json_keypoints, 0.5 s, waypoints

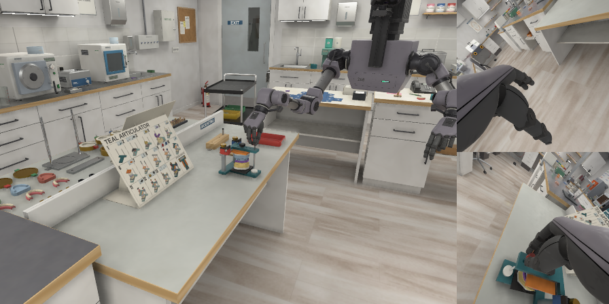R 715 -302 171, 1 2 -100, 100 0 1, 6, tips 15 35 125, 21 56 126, 5 57 125, -12 43 56, -28 40 51. L 470 360 214, 0 0 -100, -98 17 0, 96, tips 15 10 124, 26 -103 125, 5 -104 125, -11 -40 66, -27 -37 59. Base. Camera 1819 441 650, -72 -59 -37, -63 77 0
{"right": {"points": [714.0, -304.1, 290.7, 702.6, -302.0, 170.6, 728.3, -302.1, 170.9], "thumb": [15.0, 35.4, 124.9], "index": [21.2, 55.6, 125.7], "middle": [5.0, 56.7, 125.0], "ring": [-11.8, 42.8, 55.6], "little": [-27.7, 40.1, 50.5]}, "left": {"points": [469.1, 360.5, 334.0, 412.5, 370.4, 213.7, 526.7, 350.1, 214.2], "thumb": [14.8, 10.0, 123.7], "index": [25.7, -103.3, 124.8], "middle": [5.0, -104.0, 125.4], "ring": [-11.3, -40.0, 65.7], "little": [-27.0, -37.4, 59.4]}, "base": [0.0, 0.0, 0.000]}

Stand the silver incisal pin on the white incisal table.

{"right": {"points": [714.2, -303.5, 281.7, 705.6, -301.5, 161.6, 725.6, -301.5, 161.9], "thumb": [15.6, 46.2, 121.4], "index": [20.7, 51.0, 124.1], "middle": [5.0, 49.0, 121.2], "ring": [-11.6, 42.5, 55.8], "little": [-27.2, 38.6, 51.7]}, "left": {"points": [469.3, 360.2, 334.8, 412.6, 370.7, 214.7, 526.7, 350.0, 215.0], "thumb": [14.9, 10.2, 123.8], "index": [25.8, -103.3, 124.8], "middle": [5.0, -104.5, 125.4], "ring": [-11.4, -40.0, 65.8], "little": [-27.4, -37.8, 59.0]}, "base": [0.3, -0.1, 0.000]}
